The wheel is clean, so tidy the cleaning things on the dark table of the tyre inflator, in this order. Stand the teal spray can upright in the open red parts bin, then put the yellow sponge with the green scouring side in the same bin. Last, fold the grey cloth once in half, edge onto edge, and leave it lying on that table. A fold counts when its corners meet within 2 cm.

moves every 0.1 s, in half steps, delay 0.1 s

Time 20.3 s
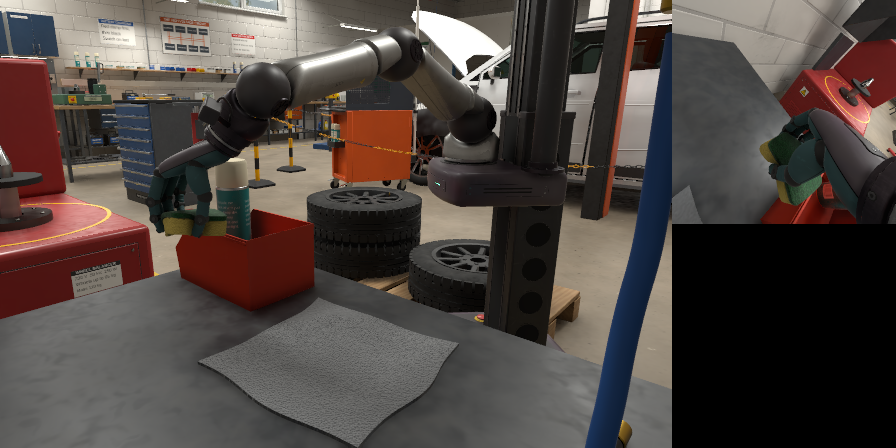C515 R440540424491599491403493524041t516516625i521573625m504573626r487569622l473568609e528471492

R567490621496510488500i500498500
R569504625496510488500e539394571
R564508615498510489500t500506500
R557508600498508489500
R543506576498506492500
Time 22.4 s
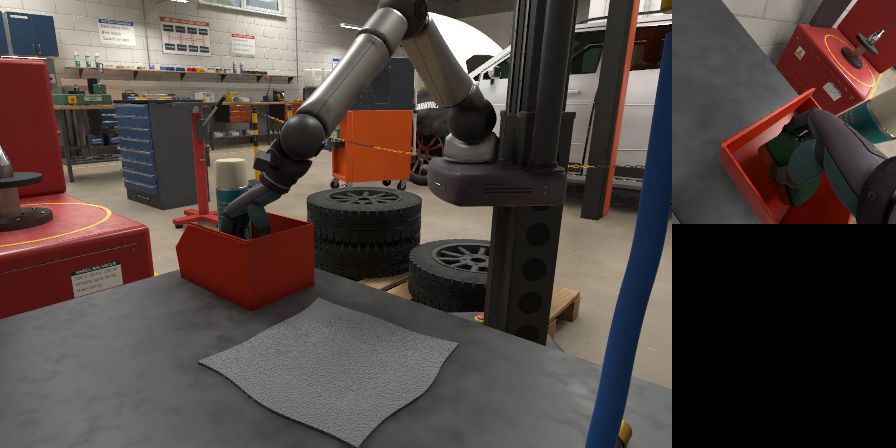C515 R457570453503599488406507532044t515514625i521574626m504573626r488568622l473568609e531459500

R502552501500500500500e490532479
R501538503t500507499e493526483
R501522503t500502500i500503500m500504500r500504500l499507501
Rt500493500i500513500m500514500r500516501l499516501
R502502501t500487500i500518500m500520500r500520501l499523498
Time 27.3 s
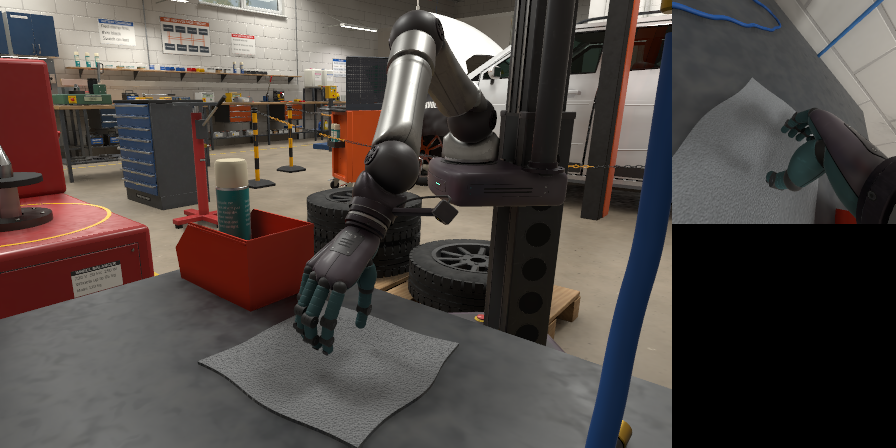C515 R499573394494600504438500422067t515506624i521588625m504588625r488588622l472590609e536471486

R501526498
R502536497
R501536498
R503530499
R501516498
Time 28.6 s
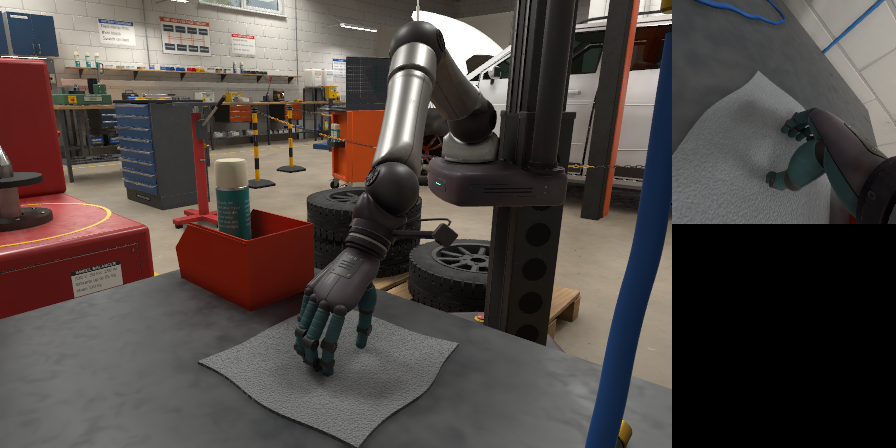C515 R499581393494600504438500422067t515506625i521587625m504588625r488588622l472590609e536476483

R502508504
hold
R502510504500500500500i500499500r500496500l500497500
R503510502t501509500i500494500m500497500r500494500l500494500
R507510500t501517499i500490500m500495500
R509510497t501522498i500488500m500494500
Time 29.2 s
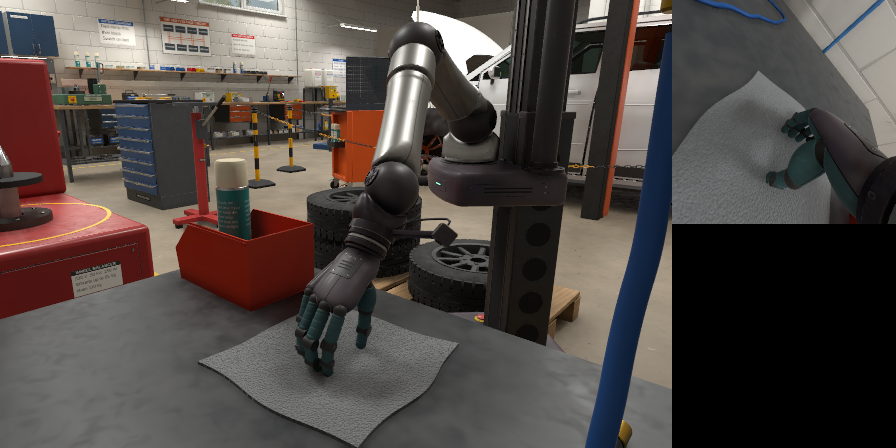C515 R499581393495600504437500422064t515507625i521586625m504586625r488584622l473585609e536476483

R509510497t502521497i500488499m500493499r500496500l500496500
R508510498t502518497i500486499m500490499r500492500l500492500
R510508500t501513497i500486498m500489499r500490500l500490500
R509508501t501509498i500487499m500491500r500490500l500491500
R508510503t500507498i500489498m500492499r500491500l500492500
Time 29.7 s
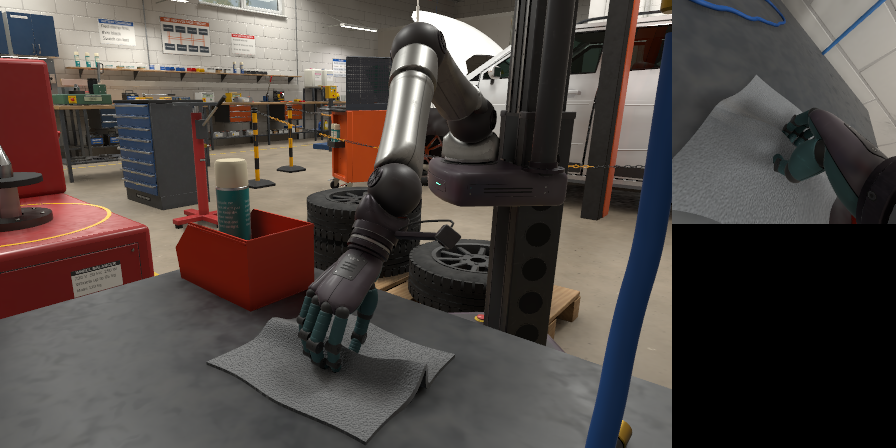C515 R500581392494600504437499422020t516535621i521569624m504573624r488574622l472575609e537476482

R506508502t500506498i500492499m500493499r500493500l500493500
R508508503t500506499i500493499m500494499r500494500l500494500
R507508500i500495500m500496500r500496500l500496500
R509510501t500504499i500495500m500496500r500496500l500496500
Rt500504499i500495500m500496500r500496500l500496500
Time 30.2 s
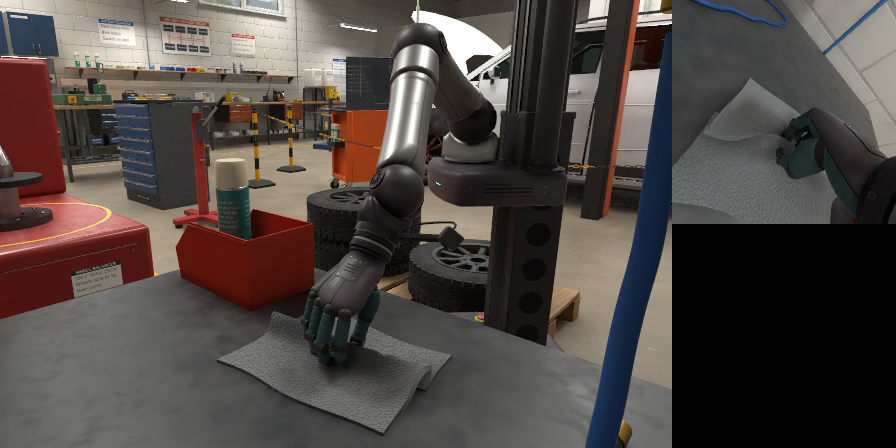C515 R501581391494600504437499422003t516543620i520559623m504563623r488564622l472566609e537477482

R509510501t501505499m500496500r500496500l500496500
Rt501506498i500495499m500497500r500496500l500497500
Rt501507498i500494499m500497500l500497500
Rt501508498i500493499m500497500r500497499l500497500
Rt501508497
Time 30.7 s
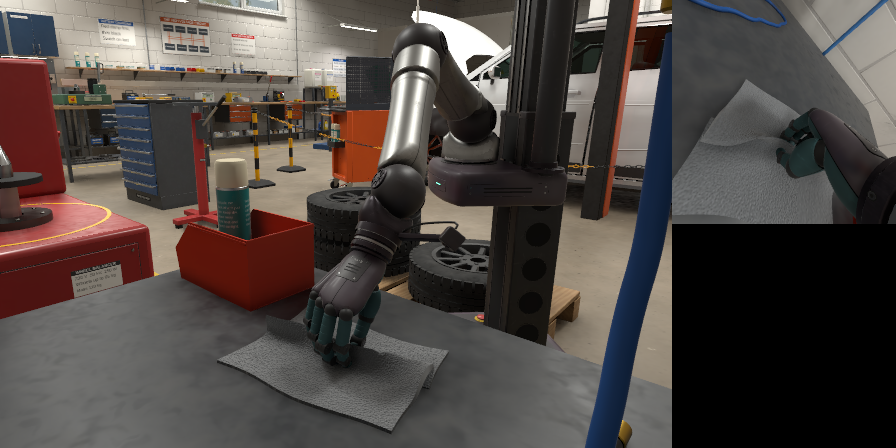C515 R501581391494600504437499422000t516543620i520557624m504559624r488559622l472560609e537477481

Rt501510497i500492498m500496499r500497499l500498500
R508514503r500497500l500498500
Rt501511496i500492497r500497500
Ri500491497m501495498r500497500l501498500
hold
hold
hold
R505512503
Rt501512495
R505510503
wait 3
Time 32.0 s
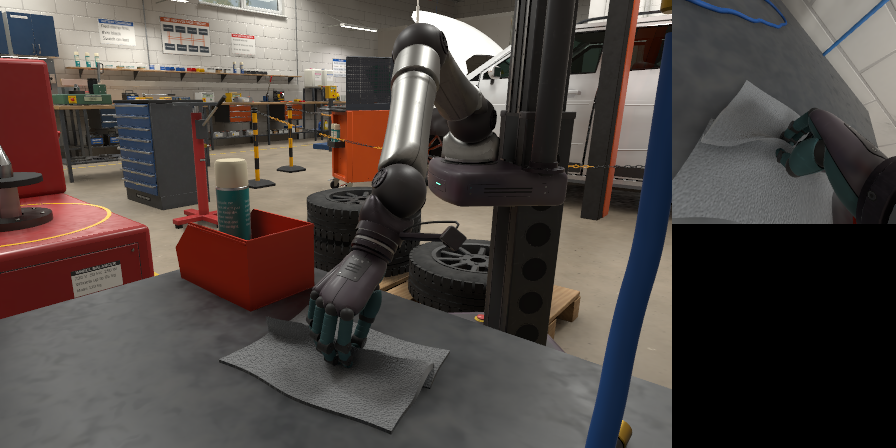C515 R501581391494600504438499422000t516542621i520557624m504558624r487555622l473556609e537477481

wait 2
R507510505499500502500
R507510505496500502500t501510496i500492497m500496498r500499500l499501501
Rt500497501i501504501m500506501r500509501l499508502
Rt499476504i501521502m499521502r500521501l497522503
R505508503t499465503i501528501m500529501r501526500l500529500
Rt499463502i501532501m500526500l501521498
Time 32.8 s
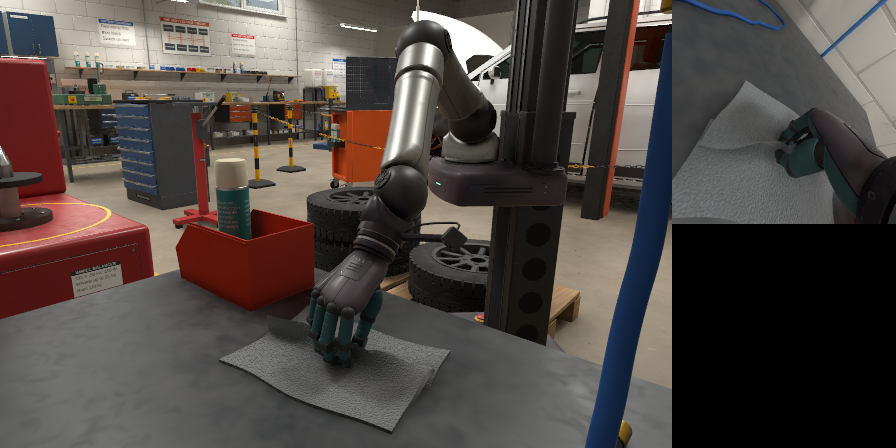C515 R502581391493600501438496422019t515534623i521566625m504570626r487570624l470572613e539475481

Rt501467499i500519499m500513499r500513498l502512497
Rt502475497i500506499m500504499r500508499l501506498
Rt503483497i500499500m500499500
Rt502492498
Rt502497500
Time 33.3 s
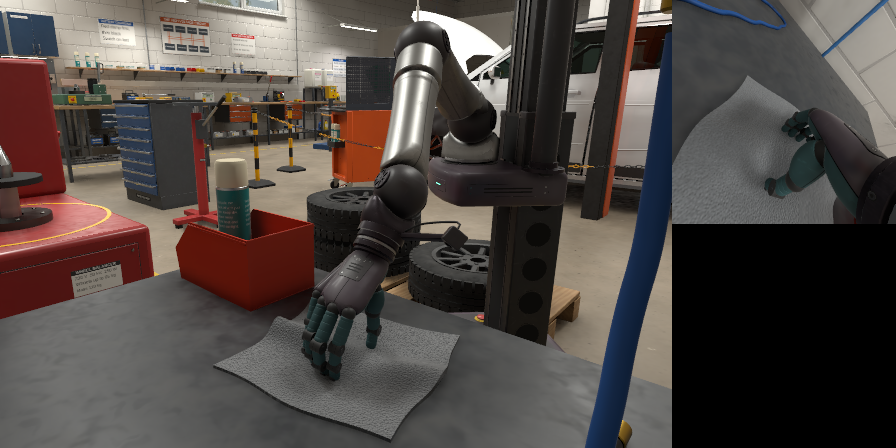C515 R502581391493600503438498422079t514495622i521590625m504589625r488588622l472590609e538476481

Rt500513503i500495500m500498500r500495500l500495500
R502508504t500524503i500490500m500496499
Rt501530502i500488500m500495499
Rt502529500i500490499m500494499r500497500l500498500
Rt502501500i500507500m500503501r500499500l500497501
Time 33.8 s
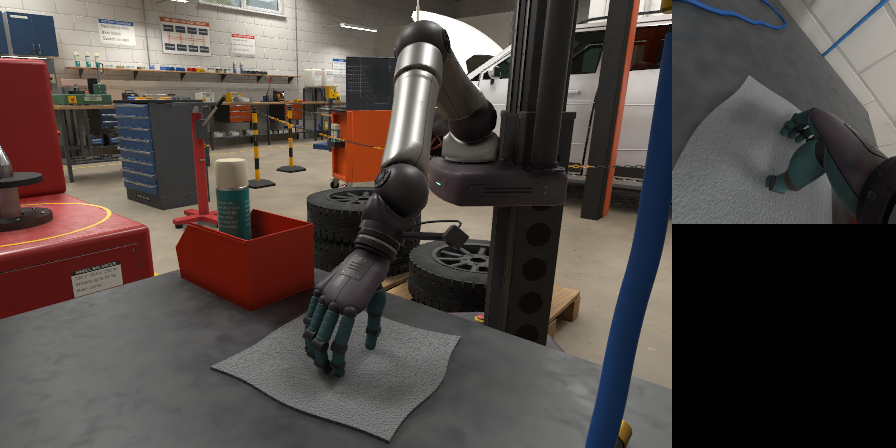C515 R502581391494600503438498422056t513510624i521578625m504584624r488584622l472585609e538476481

Rt502490500i500511500r500505500l500506500
Rt502485500
Rt502486500m500502500
Rt503489500
hold
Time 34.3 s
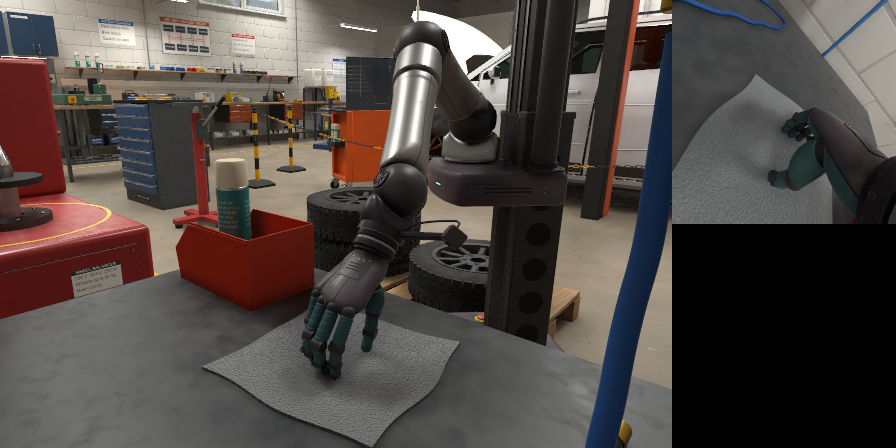C515 R502581391494600502438498422066t514507624i521588625m504587625r488588622l472590609e538476481

hold
Rt503498500
Rt503500500
R502504504t504501500
R502492504t504502501
R504484508499496502500t504503501
R505480513499490502500t503503501
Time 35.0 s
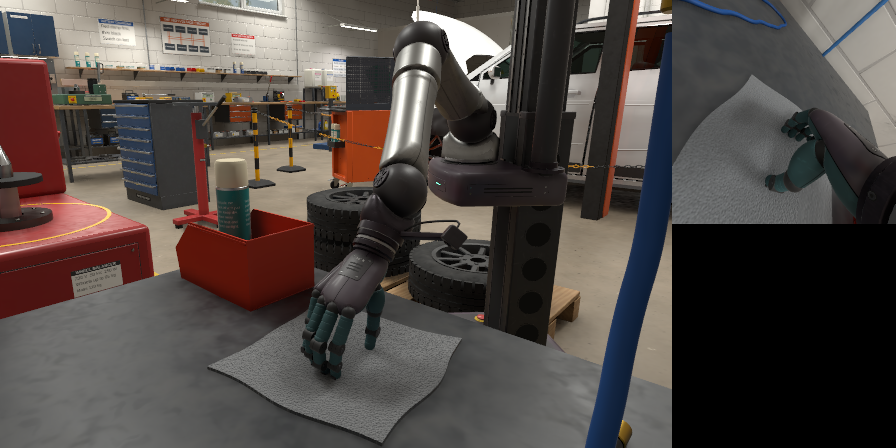C515 R502581391494600503438498422071t516502624i521588625m504588625r488588622l472591609e538475482

R508482520500486500500t499503500
R510492524501484498500t498502500
R510502521501488498500t497502500
R505514513
R504520508
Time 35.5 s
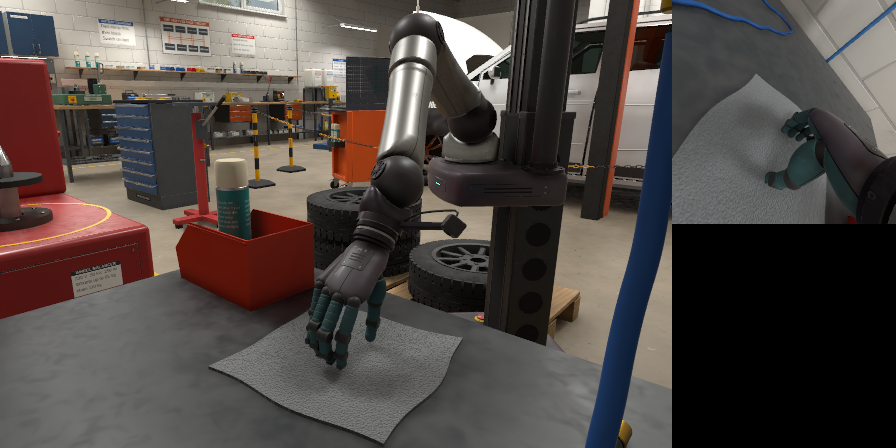C515 R503579395494600503444499417067t515506625i521588625m504588625r488588622l472591609e536472485

R502520504
R502514501
hold
Rt501500500
R499510504499500502500
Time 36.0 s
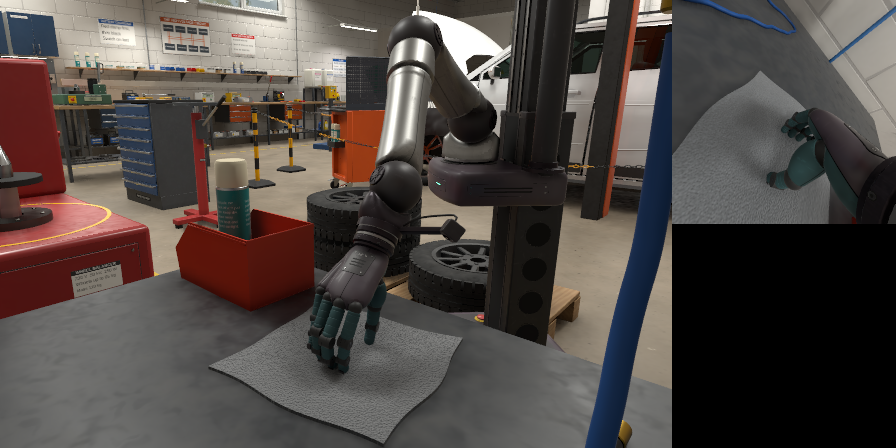C515 R504581395494600503445499416067t514505625i521588625m504588625r488588622l472591609e535473485

Rt502500500
hold
Rt502501500
hold
Rt502502500i500498500m500499500l500499500
R501510503t501512500i500488500m500488500r500489500l500488500
Rt501510500i500494500m500498500r500494500l500494500
R503508502t502519499i500491500m500497499r500495499l500496500
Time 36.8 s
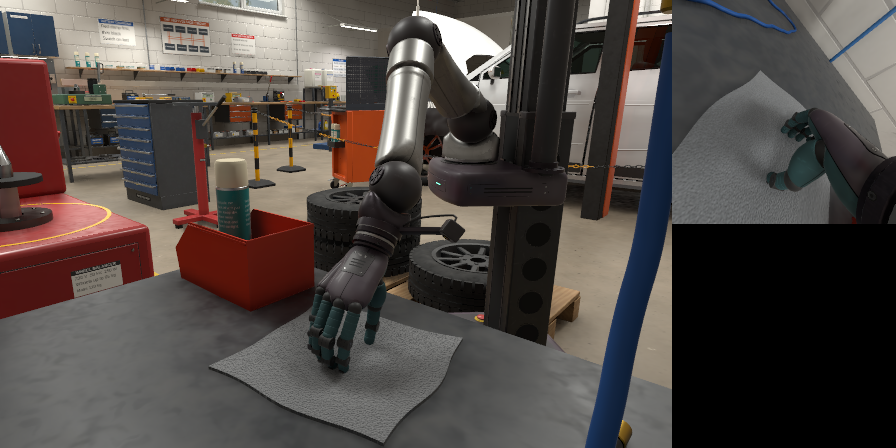C515 R503581395494600503445499416059t514508624i521582625m504582626r488582622l472583610e535473485

Rt503525497i500489499m500496499r500496499l500498500
Rt503523497
Rt502518497i500488499m500492500r500494500l500494500
R505506503i500490499m500493499r500493500l500492500
R505508503t500501501i500493500m500494500r500492500l500492500
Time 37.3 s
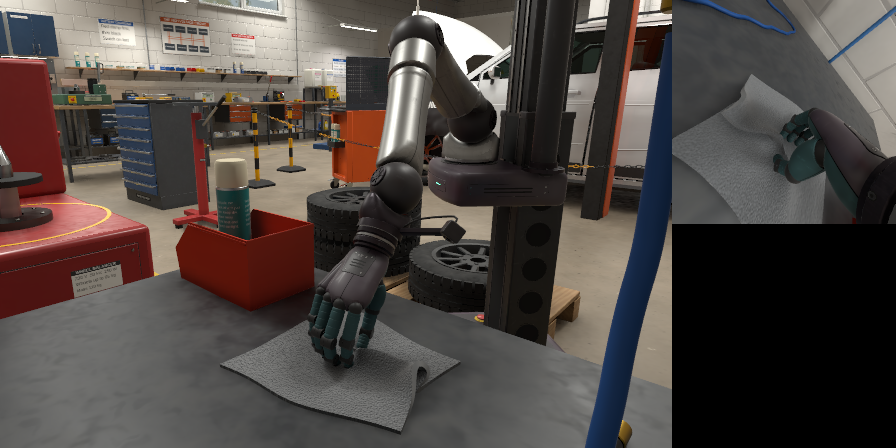C515 R503581395493600502445498416023t516535621i521571624m504575625r488575621l472577609e536473484

R506508502t499496502m500496500r500493500l500493500
Rt499495502r500495500l500495500
Rt499495501m500498500r500496500l501496500
Rt500495501r500497500l501497500
Ri500500501
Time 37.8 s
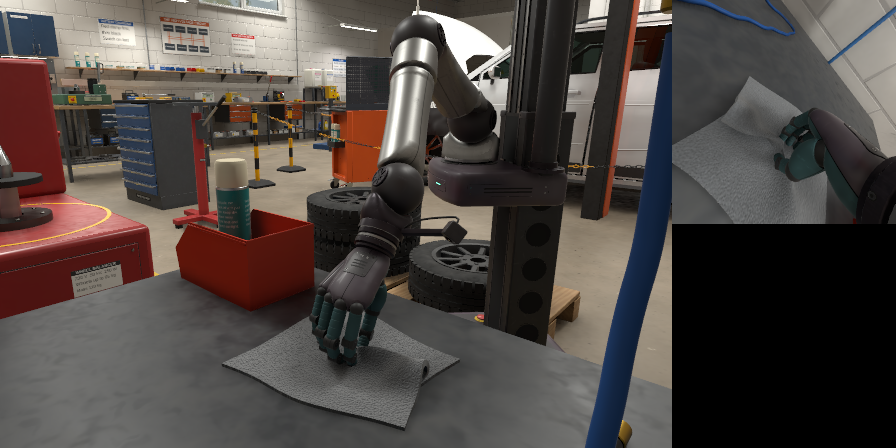C515 R504581394493600502445498416020t515533622i521567624m504570624r488566621l472568609e536473484

Rt500495502m500500501l500499500
Rr500499500
R504510505l500499500
Rm500499500r500498500l500498500
Rt500494501i501502500m500501500r500501501l500501501
R504508505t500485502i501511501m500509501r499512501l500509501
Rt500477501i500519500m500516500r500518501l499519501
Rt500476501i500519500m500516499r500521500l499519499
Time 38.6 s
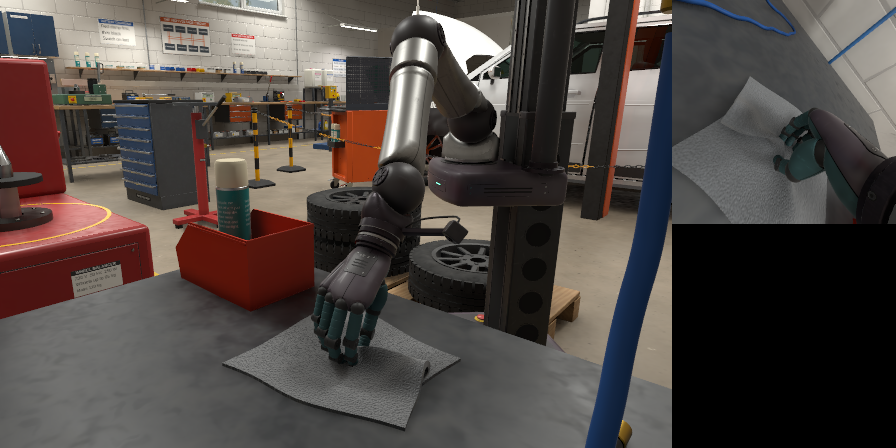C515 R504581394493600502445498416031t514527624i521572625m504574626r487571622l472571611e536473484

Rt501478500i500515499m500510499r500514499l501512498
R502510504t502482500i500506500l501507498
Rt502486499i500501500l501502500
R502510504t503491499
Rt503496500l500501500
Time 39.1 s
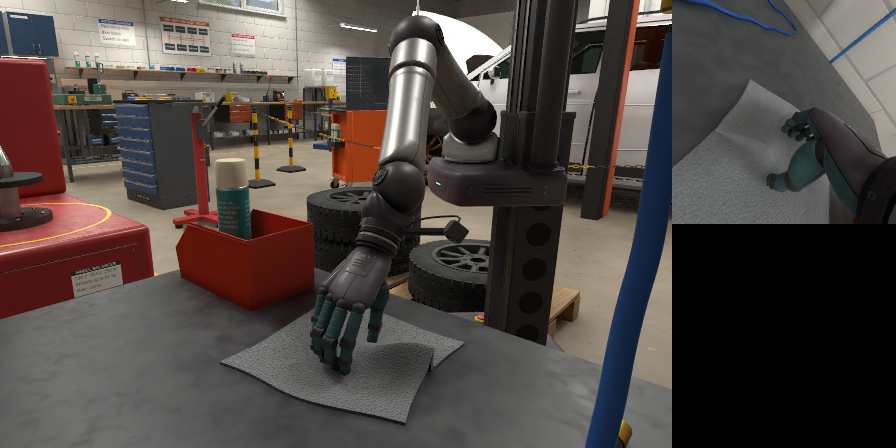C515 R504581394494600503445499416073t514500624i521589625m504587625r487588622l472589609e536473484

Rt501510501i500495500m500498500r500494500l500496500
R502506504t501521501i500491500m500496500
Rt502528499i500488500m500494499
Ri500490500m500494500r500497500l500497500
Rt502515499i500493500m500494500r500494500l500494500
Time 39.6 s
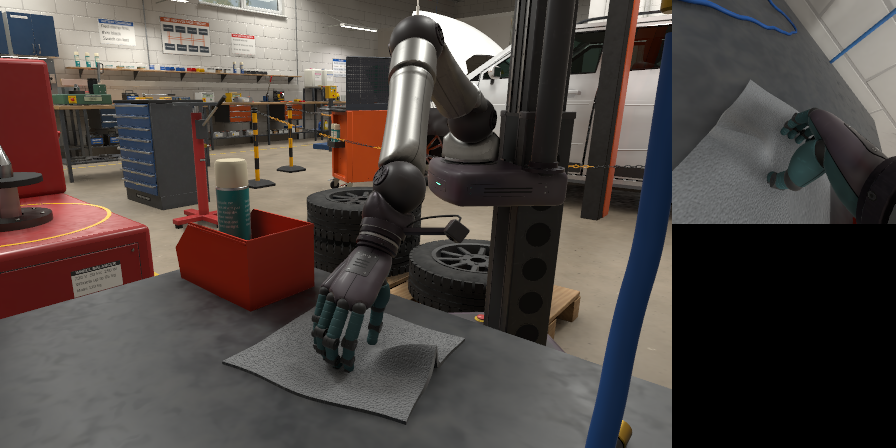C515 R505581394494600503445499416056t514511624i521581625m504584625r487583622l473585609e536473484

Rt501505500i500494500m500493500r500491500l500491500
Rt500500501m500494500r500491500l500491500
Rt500499501m500495500r500493500l500493500
R499508504i500497500r500495500l500495500
Rt500498500m500498500r500496500l500496500
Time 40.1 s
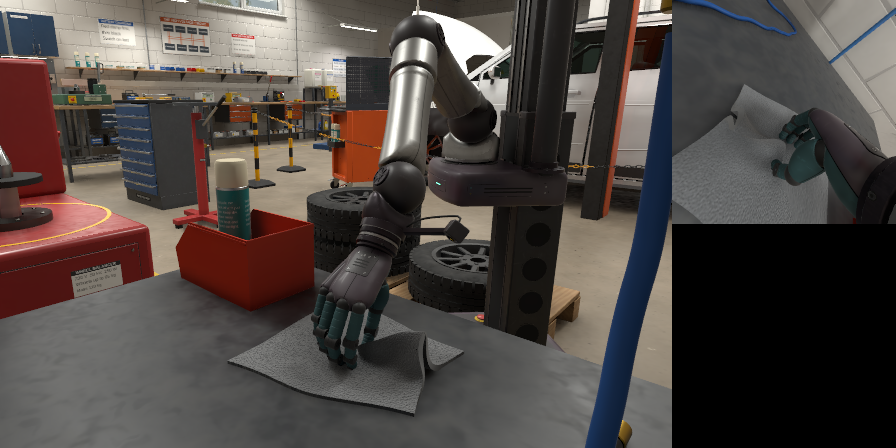C515 R505581394494600502445499416035t515524624i521573625m504574625r487571622l473573610e536473484

Rm500498500r500497500
Rt500498501i500498500r500498500
hold
Rr500499500l500499500
Rm500499501r500498500l500498500
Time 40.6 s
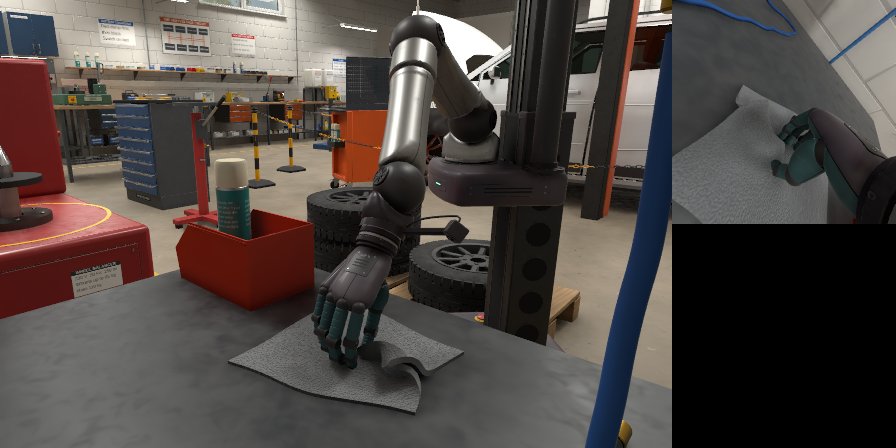C515 R504581394494600502445499416033t515524624i521572625m504571625r487567622l472569610e536473484

Ri500498500
hold
Rt500499501m500498500r500499500l500499500
Ri500498500r500499500l500499500
Rl500498500
R499508504503500499500t499500500i500497500m500499500r500498500
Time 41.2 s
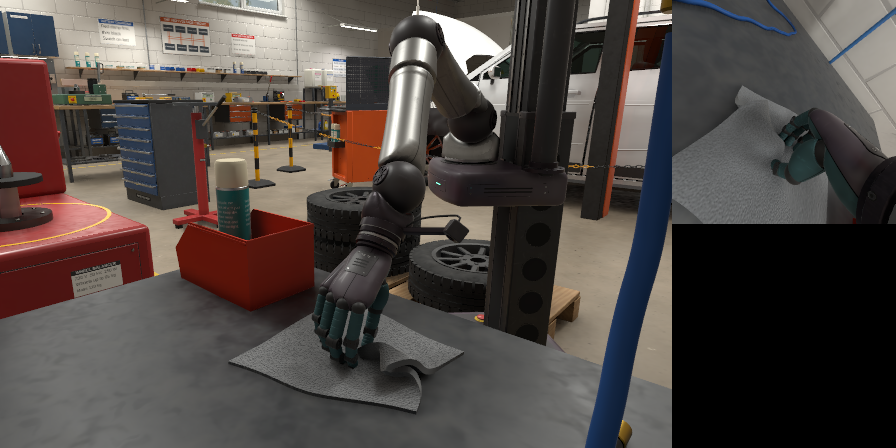C515 R504581394494600503445499416031t515524624i521571626m504569626r487565622l472567610e536473484

R499506504504500498500t500500499m500499500l500498500
R499508504t500495501i500503501m500504501r500505501l500505501
Rt500483501i500516501m500518501r500521502l499519500
R502506504t500473500i500527500m500525500r500529501l500526498
Rt500475499i500529499m500526498r500529499l499525495
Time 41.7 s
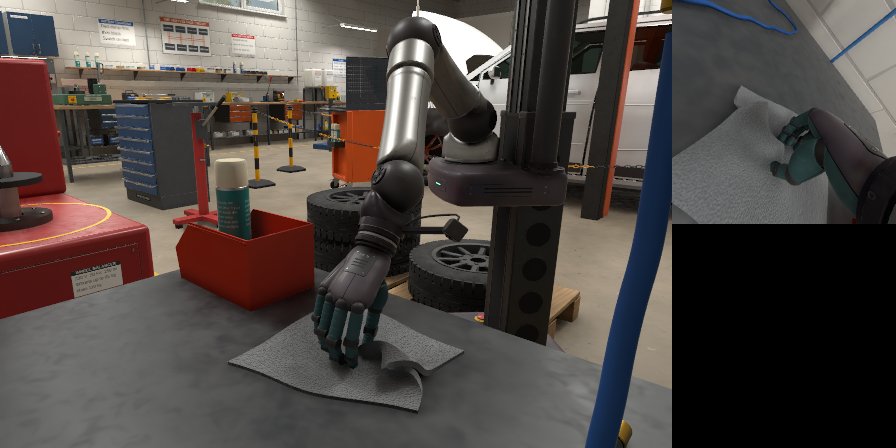C515 R504581394495600504445500416048t515514625i521575626m504579627r487577624l471578611e535473485

R501506503t500484499i500525497m500517498l501516495
Rt500494500i500516497m500508499
R501504503m500502500
R501506503i500501500
Ri500495502m500499501r500499500
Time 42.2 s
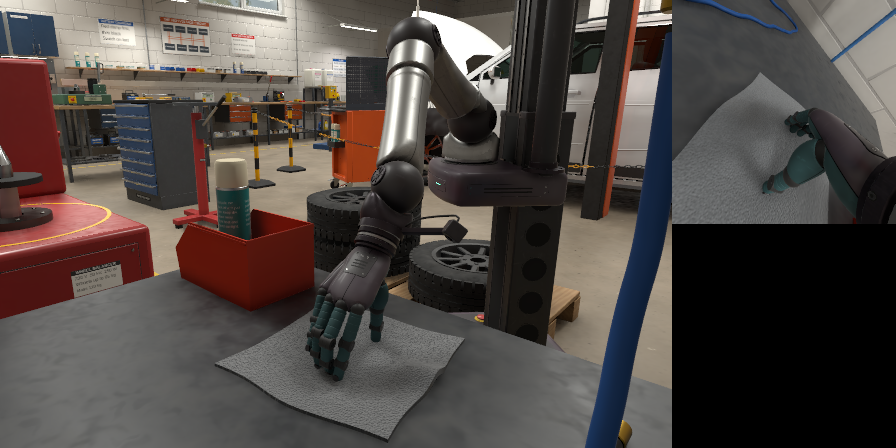C515 R504581394495600504445500416095t515494625i521608623m504599625r487600622l472599605e535474485

R501504503t500508502i500490503m500497501r500495500l500496502
Rt500517502i500487503m500495500
Rt501523502i500486503m500493500
R502506504
Rt501510500i500493501r500497500l500498501
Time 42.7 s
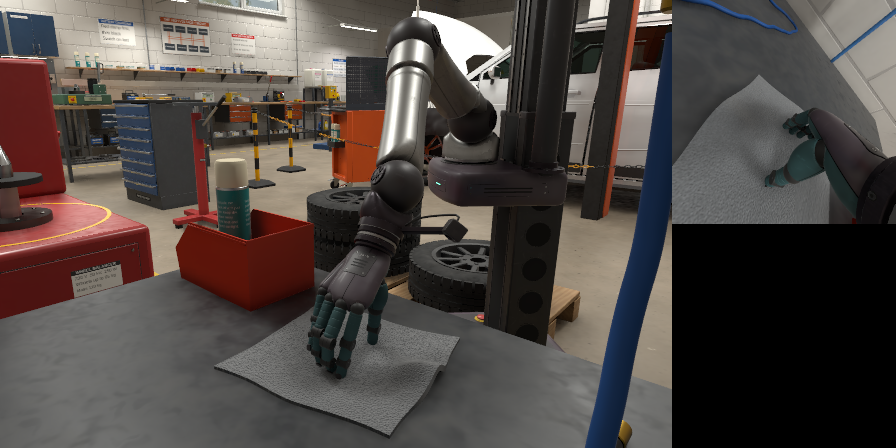C515 R504580394495600504445500416071t514508627i521595627m504593625r487595622l472595607e534474485

Rt501500499i500498499
Rt501495499i500500499r500497500l500498501
Rt501494499r500497500l500498501
Ri500499499m500499500r500496500l500496501
Rt501495499i500500499
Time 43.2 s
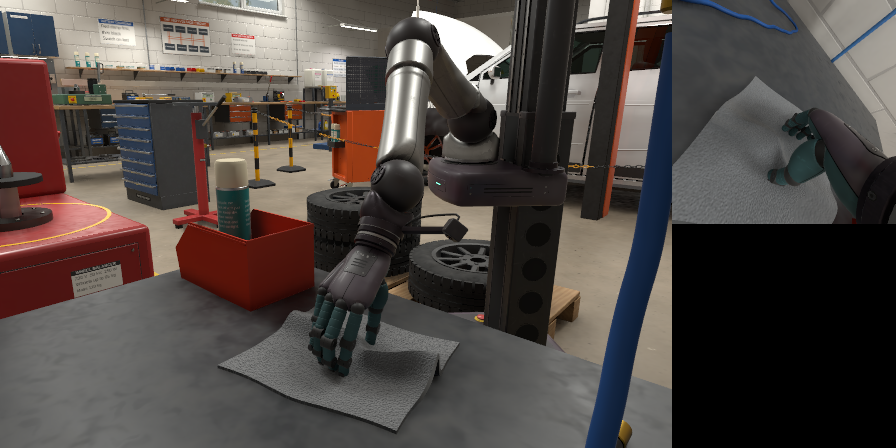C515 R504581394495600504445501416069t514508626i520593626m504591625r487591622l472592608e534474485

Rr500497500
Ri500499500m500499500l500499500
Rm500498500r500497500l500498500
hold
R502504504
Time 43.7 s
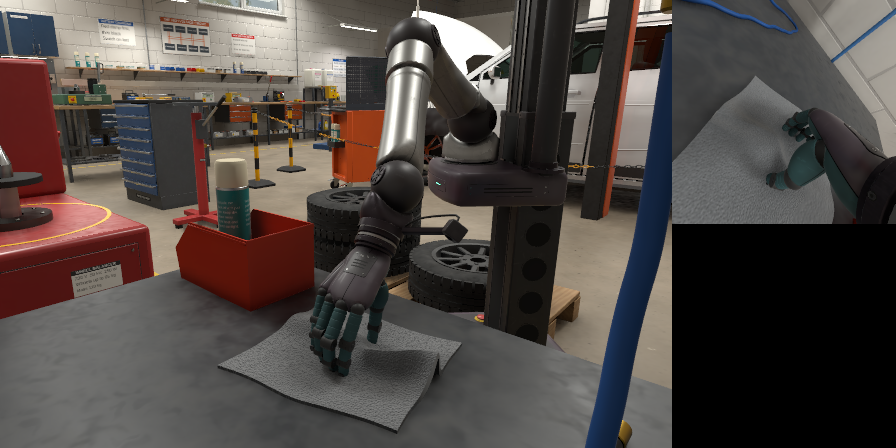C515 R504581394495600504445500416072t514504625i520593625m504590625r487586622l472588609e534474485

hold
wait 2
R502496504
R502488504t501498500m500500501r500502500l500502500
R501474503t501497500i501500500m500502500r500506500l500505499
R501460503t500502500i501495500m500498500r500503500l500502500
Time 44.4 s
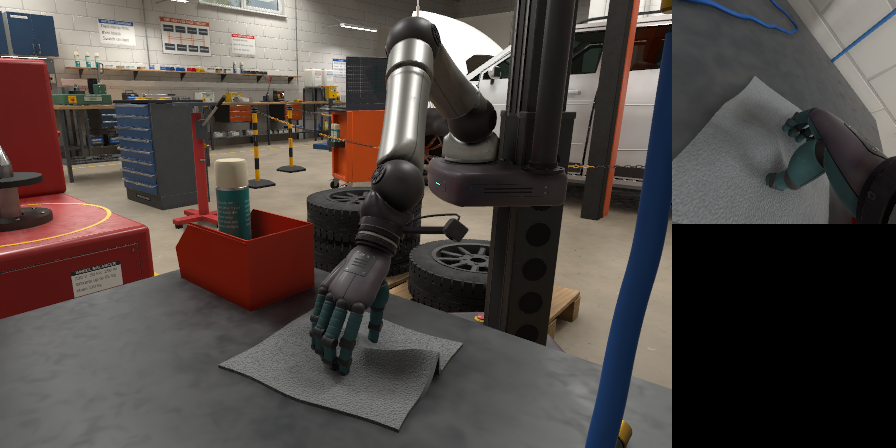C515 R504580394495600504445501416074t515503625i521592625m504590626r487588622l472590609e534473486

R499458502t500505500i500498500r500498500l500498501
R502464501t500503500i500497500r500499500l500499501
Rt500505500i500497500m500498500l500498501
Rt501513500i500491500m500496500l500501500
R502494501t500499500i500499500m500501500
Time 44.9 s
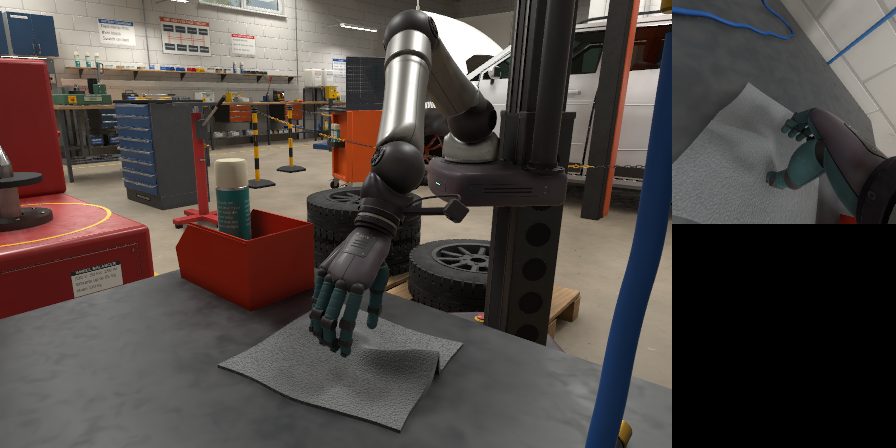C515 R504574394495600504445501416061t515510625i521586625m504586625r487588622l472589609e534470488

Ri500502500m500501500
Rm500502500
hold
R503498502t500504500i500494500m500495500r500495500l501495500
R509498497t500501500i500499500m500499500r500494500l501494500
R520498492t501508500i500496500m500498500r500494500l500495500
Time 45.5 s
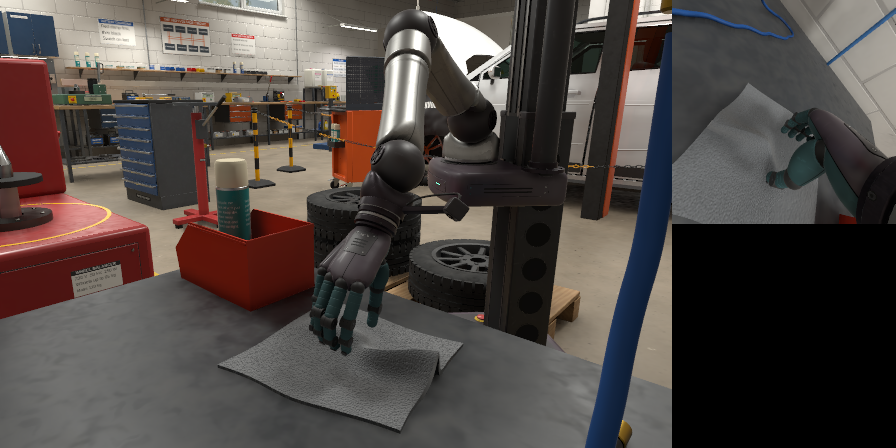C515 R504574394495600504445501416062t515508625i521584626m504585625r487586622l473586610e534470488

R538498480t500503500i500495500m500495500r500495500l500496500
R557498471t500503500i500495500m500495500r500495500l500496500
R572498462503500499500t500503500i500495500m500495500e538510466
R580500458m500496500e542512464
R573504461t500503500e539516464
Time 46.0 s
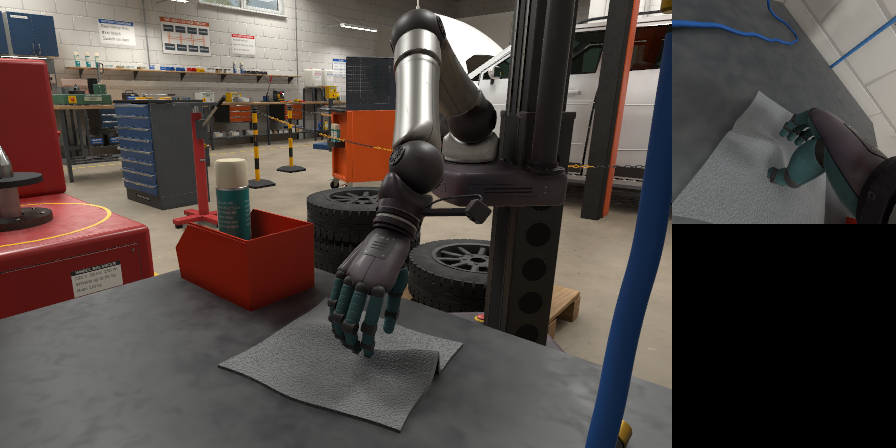C515 R513574389495600505445502416051t515513625i521578626m504580625r487578622l473580609e539471483

R558512469500498500500t500504500i500497500e530518470
R537524482t500513498i500493499m500496499e521522476
R520534492t500501500i500501500m500500499
R509534497i500503500m500501500
R506528499
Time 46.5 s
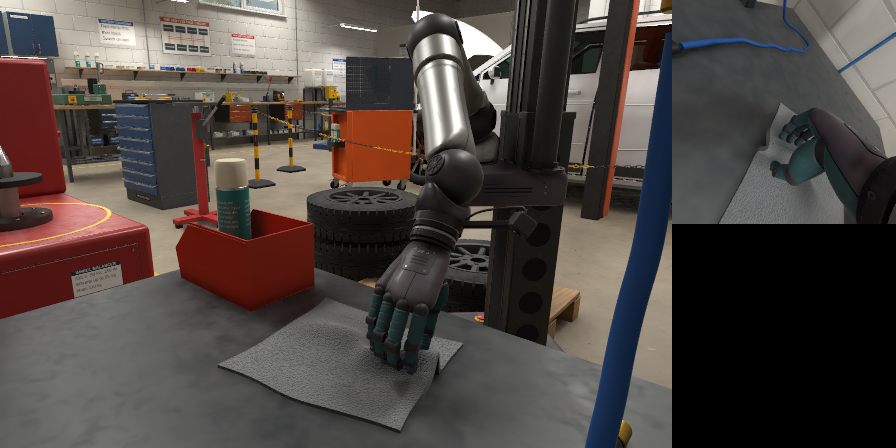C515 R522578384495600506446502416040t515520624i521575625m504576625r487578622l473580609e544474479

R504518501i500501500
R502510501
hold
hold
hold
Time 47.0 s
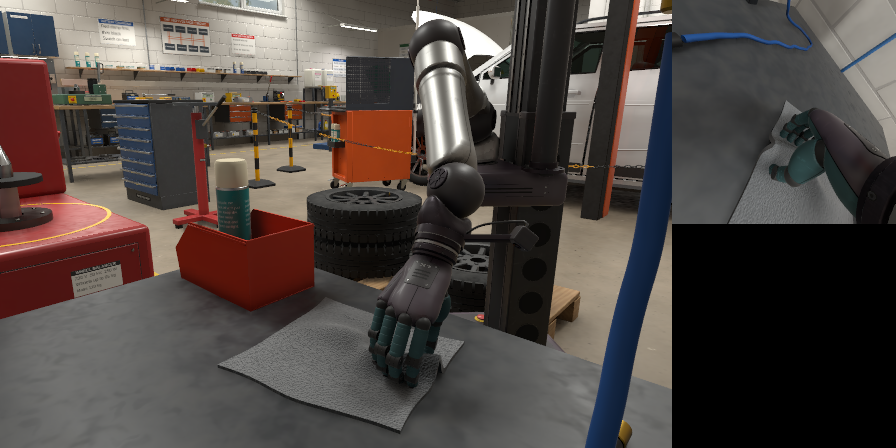C515 R523581384495600505446501416046t515516625i521576625m504578625r487578622l473580609e544476478

hold
R501504503t500494499i500507500m500505500r500505500l500506500
R501506503t500480499i501522500m500517500r500517500l500512499
Rt500465496i501536496m500528500r500524500l500519495
Rt500476498i501534493l500515494
Rt500490499r500512499l499512494
Ri500500501m500506500r500506499
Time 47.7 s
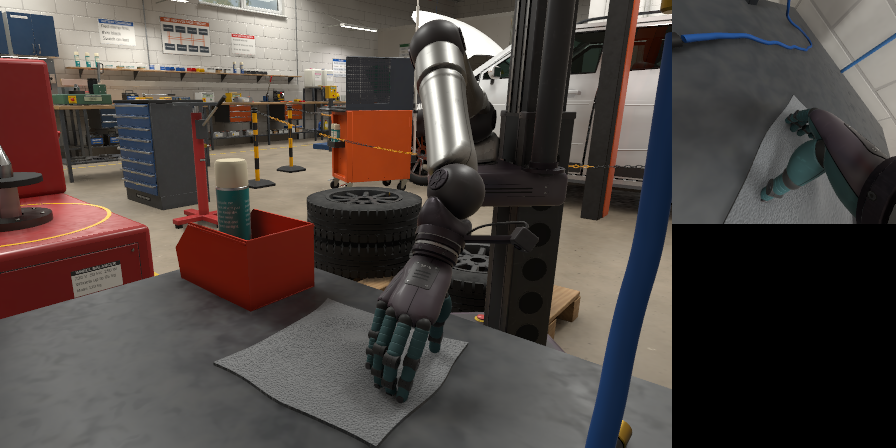C515 R523581384495600505446501416096t515485622i522615620m504605625r487603622l472601604e544476477

R501504506i499492504m500504500l500502499
R501506506i499491504l500501500
hold
Ri500498501
R501506503m501500501
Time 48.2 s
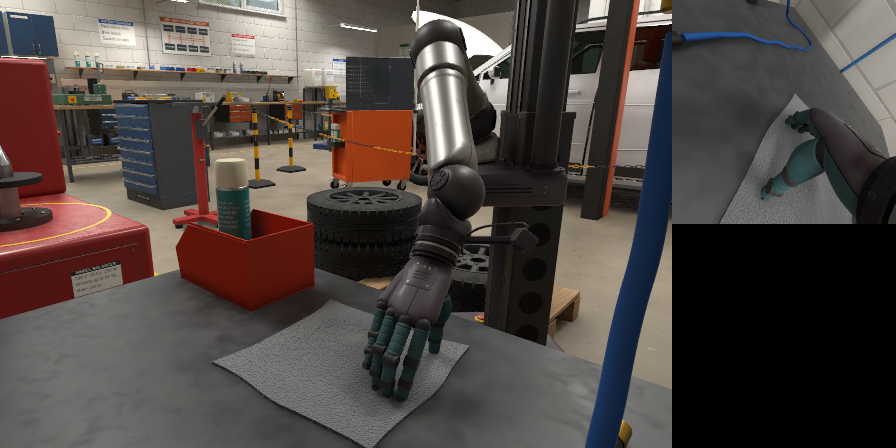C515 R523581384494600504446501416096t515487623i521607624m504609625r487607621l472604603e545476477

Ri500498501m501499501
hold
R502508504m501498500
hold
Rm501498500
Rm501498501
Ri501499500
Rm500497501
Rm500497501
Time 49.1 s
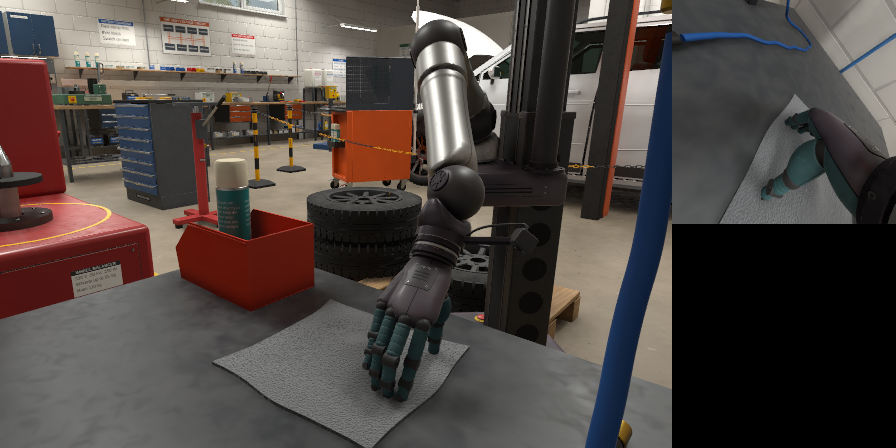C515 R523581384494600504446500416096t515487623i521605624m504608625r487607621l472604603e545476477

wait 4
Ri501501500m500497501
hold
Ri501502499
hold
hold
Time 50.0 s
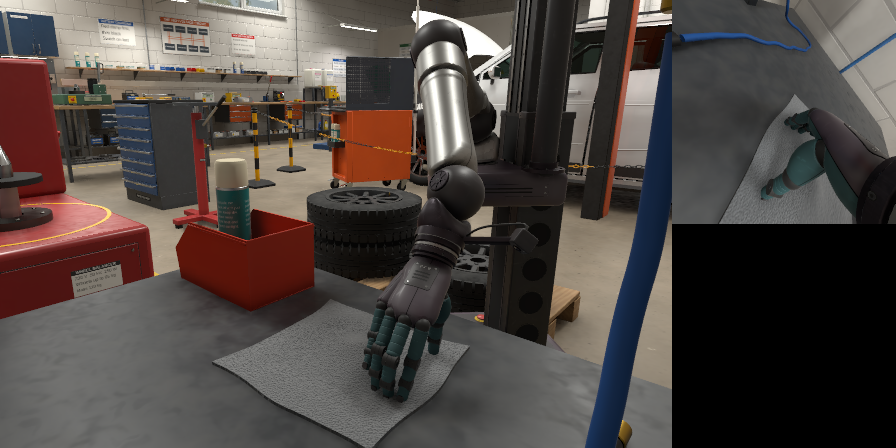C515 R523581384494600504446500416096t515487623i521605624m504607625r487607621l472604603e545476477

hold
hold
Rm500496501
hold
hold
Ri500503499
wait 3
R503498507i501500500
R500488507t500511502i500494502m500491501r500493500l500495503
